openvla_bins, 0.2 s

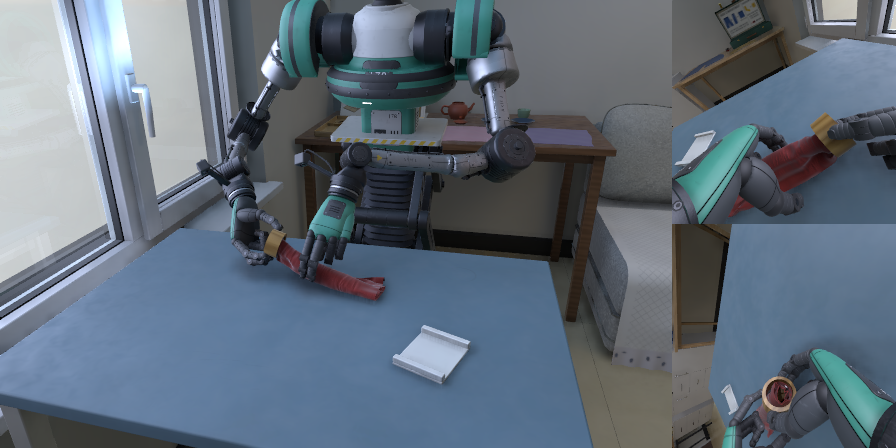R -130 36 981, 77 30 -56, -39 92 -4, 45, tips 15 15 124, 23 76 126, 6 75 125, -10 43 56, -22 42 51. L -41 78 967, -19 88 44, 27 -39 88, 65, tips 15 -7 125, 24 -87 125, 6 -87 126, -10 -40 66, -22 -39 59. Base. Camera 478, -3 -92 -39

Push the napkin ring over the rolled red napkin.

128 128 128 128 128 128 81 128 128 128 128 128 128 128 128 128 128 128 128 128 128 128 128 133 129 128 128 128 173 128 128 128 128 128 128 128 128 128 128 128 128 128 128 128 128 128 128
